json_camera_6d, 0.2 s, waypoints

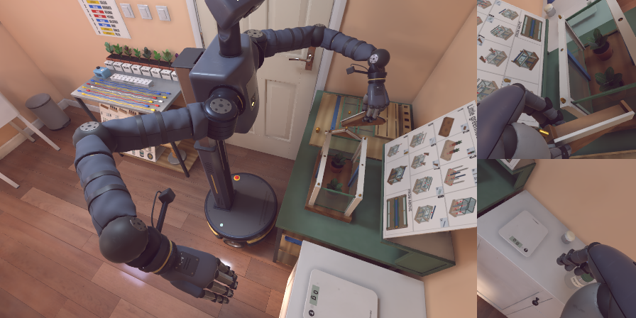R -69 257 511, 8 61 79, 96 16 -22, 96, tips 15 -12 123, 21 106 124, 4 106 125, -13 107 122, -28 104 102. L 533 -177 946, 9 62 78, 3 -79 62, 13, tips 15 -33 124, 23 -61 125, 6 -61 125, -10 -43 56, -22 -42 51. Base. Camera 913, -8 -61 -79
{"right": {"position": [-0.069, 0.257, 0.511], "rotation": [0.264, -0.774, 0.575, 0.961, 0.163, -0.221], "gripper": 0.096, "thumb": [0.015, -0.012, 0.123], "index": [0.021, 0.106, 0.124], "middle": [0.004, 0.106, 0.125], "ring": [-0.013, 0.107, 0.122], "little": [-0.028, 0.104, 0.102]}, "left": {"position": [0.533, -0.177, 0.946], "rotation": [-0.995, 0.035, 0.088, 0.027, -0.786, 0.617], "gripper": 0.013, "thumb": [0.015, -0.033, 0.124], "index": [0.023, -0.061, 0.125], "middle": [0.006, -0.061, 0.125], "ring": [-0.010, -0.043, 0.056], "little": [-0.022, -0.042, 0.051]}, "base": [0.000, 0.000, 0.000]}

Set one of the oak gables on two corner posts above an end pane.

{"right": {"position": [-0.069, 0.257, 0.512], "rotation": [0.264, -0.774, 0.575, 0.961, 0.163, -0.221], "gripper": 0.096, "thumb": [0.015, -0.012, 0.123], "index": [0.021, 0.106, 0.124], "middle": [0.004, 0.106, 0.125], "ring": [-0.013, 0.107, 0.122], "little": [-0.028, 0.104, 0.102]}, "left": {"position": [0.501, -0.171, 0.919], "rotation": [-0.980, -0.093, 0.177, 0.182, -0.784, 0.593], "gripper": 0.000, "thumb": [0.016, -0.045, 0.120], "index": [0.023, -0.055, 0.124], "middle": [0.006, -0.054, 0.122], "ring": [-0.010, -0.043, 0.056], "little": [-0.022, -0.042, 0.051]}, "base": [0.000, 0.000, 0.000]}
